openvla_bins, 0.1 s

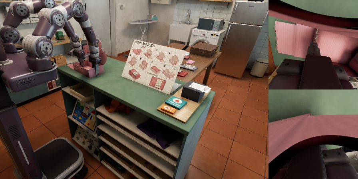R -301 -141 1257, -5 87 49, 74 36 -57, 25. L -447 -222 1370, 7 79 61, 77 34 -53, 2. Base. Camera 551, 4 -87 -50

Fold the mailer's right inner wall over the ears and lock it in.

129 128 127 125 129 126 41 128 128 128 128 128 128 0 128 128 128
